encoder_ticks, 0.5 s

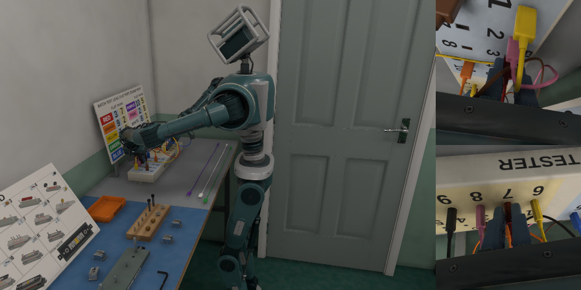R joints 79 54 -113 113 34 -48 74, 483 -211 68, 54 12 -83, -21 98 0, 10. L joints 70 19 -90 63 103 -54 -55, 548 0 73, 0 -55 -84, 100 0 0, 15. Torso joints 497. Base. Camera -149 1355 711, 20 -91 -36, -98 -21 0
2952,2665,760,3339,2435,1498,2886,10,2850,2262,1027,2770,3224,1429,1418,15,497,0,0,2048

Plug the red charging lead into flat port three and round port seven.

2952,2663,759,3336,2438,1498,2884,0,2850,2261,1027,2769,3223,1428,1418,30,497,0,0,2048
